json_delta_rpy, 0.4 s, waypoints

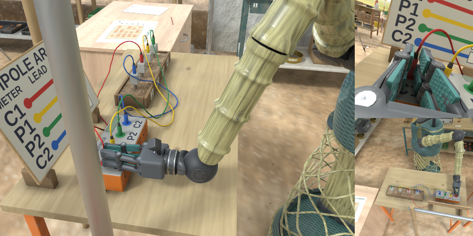R 831 -420 87, 62 -79 0, -79 -62 -1, 12. Camera 1107 128 606, -56 -61 -56, -74 68 0

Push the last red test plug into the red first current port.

{"arm": {"position": {"x": -0.5, "y": 0.4, "z": 0.6}, "rotation": {"roll": 0.1, "pitch": 0.1, "yaw": 0.0}, "grip": 0.40}}
